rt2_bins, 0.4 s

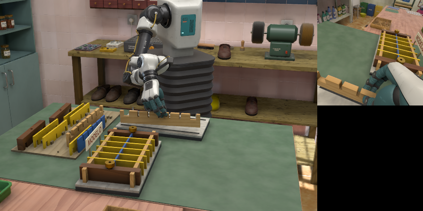R 578 -384 91, 29 34 -89, 75 -66 -1, 6, tips 15 37 124, 23 58 125, 6 59 125, -10 38 59, -21 40 53. Base. Camera 1878 -1023 640, -85 40 -34, 43 90 0

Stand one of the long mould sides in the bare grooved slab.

0 127 127 120 113 122 124 255 128 128 128 128 128 128 128 128 128 128 128 128 128 128 128 128 128 128
